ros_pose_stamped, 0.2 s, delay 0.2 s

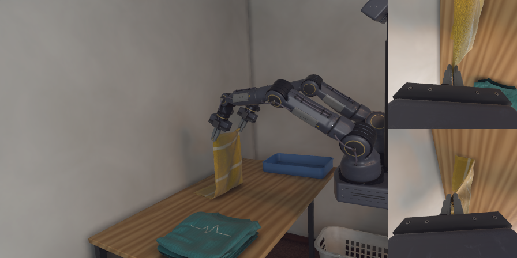R 738 -111 1114, 46 18 -87, -88 0 -47, 5. L 738 168 1113, 47 0 -88, -88 0 -47, 3. Base. Camera -142 1455 1404, 61 -78 -15, -79 -61 -8
right_pose: {position: {x: 0.7382, y: -0.1110, z: 1.1144}, orientation: {x: -0.698, y: 0.669, z: -0.109, w: 0.231}}
right_gripper: {position: 0.0054}
left_pose: {position: {x: 0.7382, y: 0.1679, z: 1.1127}, orientation: {x: -0.687, y: 0.686, z: -0.170, w: 0.171}}
left_gripper: {position: 0.0027}
base: {forward: 0.0000, left: 0.0000, turn_left: 0.000}

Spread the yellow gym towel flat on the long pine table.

right_pose: {position: {x: 0.7502, y: -0.1107, z: 1.1145}, orientation: {x: -0.698, y: 0.669, z: -0.110, w: 0.231}}
right_gripper: {position: 0.0071}
left_pose: {position: {x: 0.7493, y: 0.1675, z: 1.1132}, orientation: {x: -0.687, y: 0.686, z: -0.170, w: 0.171}}
left_gripper: {position: 0.0008}
base: {forward: -0.0118, left: 0.0000, turn_left: 0.000}
